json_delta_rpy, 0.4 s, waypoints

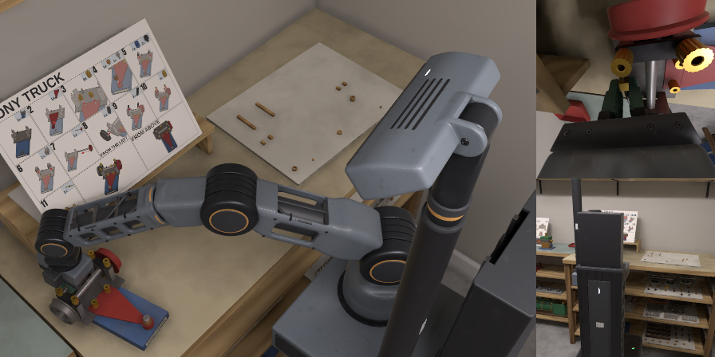R 566 377 59, 14 2 -99, -98 -17 -14, 13. Base. Camera -185 659 1186, 41 -51 -76, -78 -63 0

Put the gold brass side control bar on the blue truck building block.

{"arm": {"position": {"x": -0.1, "y": -0.6, "z": -10.0}, "rotation": {"roll": 0.4, "pitch": 0.3, "yaw": 0.5}, "grip": 0.09}, "base": {"forward": 0.2, "left": 0.0, "turn_left": 0.0}}
